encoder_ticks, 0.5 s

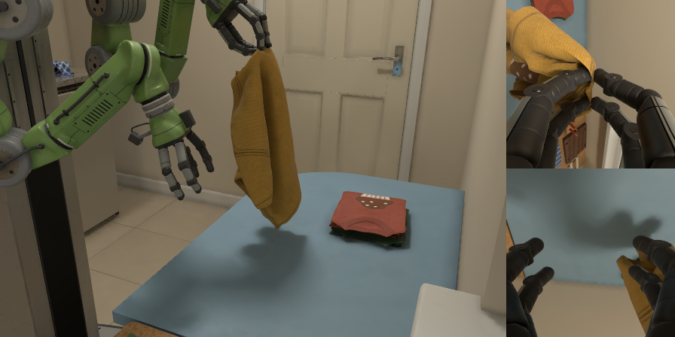R joints -21 -46 56 120 121 136 55, 369 -121 214, 40 2 -91, -3 100 1, 93, tips 18 -57 147, 18 52 147, -18 52 147, -18 -52 147. L joints -26 -17 82 98 101 160 -66, 474 44 462, 70 -19 -69, 66 -17 73, 0, tips 18 9 148, 18 -7 148, -18 -7 148, -18 7 148. Torso joints 724. Base. Camera 639 -957 574, -17 92 -36, 98 18 0
1809,1520,2688,3417,3424,3601,2669,93,18,-57,147,18,52,147,-18,52,147,-18,-52,147,1752,1855,2985,3163,3196,3863,1292,0,18,9,148,18,-7,148,-18,-7,148,-18,7,148,724,0,0,2048

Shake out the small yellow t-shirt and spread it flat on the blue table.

1647,1538,2419,3614,3477,3246,2994,66,18,-41,147,18,38,147,-18,38,147,-18,-38,147,1743,1895,2961,3122,3263,3779,1372,0,18,-21,130,18,33,119,-18,33,119,-18,-35,119,728,0,0,2048
